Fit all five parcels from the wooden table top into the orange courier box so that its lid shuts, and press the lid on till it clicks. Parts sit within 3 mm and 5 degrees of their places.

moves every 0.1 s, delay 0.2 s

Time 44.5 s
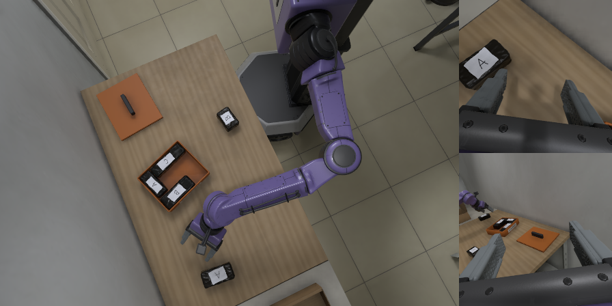C579 R437703437466509406406498534094e515685546 L476754220459574447421500561079e573704286

L525499470498527502500
L525499470498527502500
L525502471498527502500
L525504472499526502500
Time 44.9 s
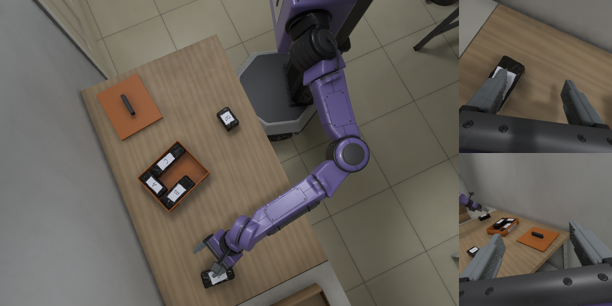C579 R437703437466509406406498534094e515685546 L484754211445573460441500581079e577707288

L521505476499522502500
L516504482499518502500
L509502489
L504500495499506501500
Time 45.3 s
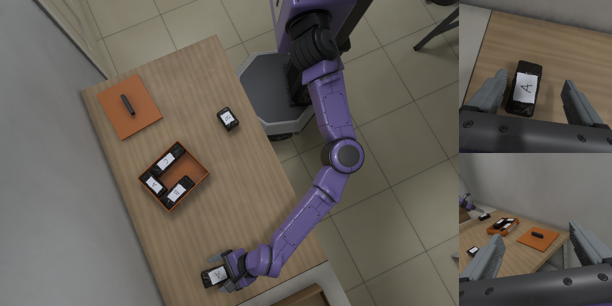C579 R437703437466509406406498534094e515685546 L491756203435572475463500593079e573707286

hold
hold
L500500500
hold
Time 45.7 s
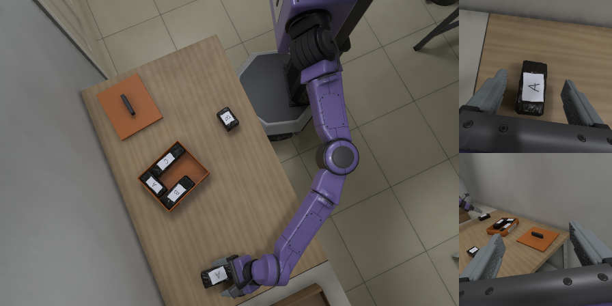C579 R436703437466509406406498534094e515685546 L492756201433571478468500595079e571707286

hold
L497506499500500500482
L494512498
L491520497
L490525497
L492524497
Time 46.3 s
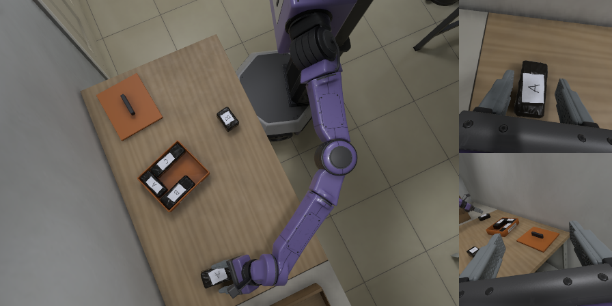C579 R437703437466509406406498534094e515685546 L491759201433571478468500595061e568706285

L495520497
hold
hold
L501502500
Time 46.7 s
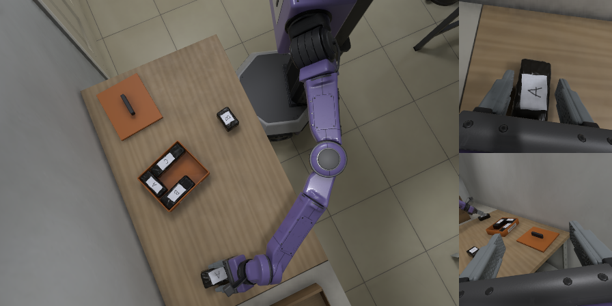C579 R436703437466509406406498534094e515685546 L488765200433571478468500595061e563705284

hold
hold
L500500500
hold
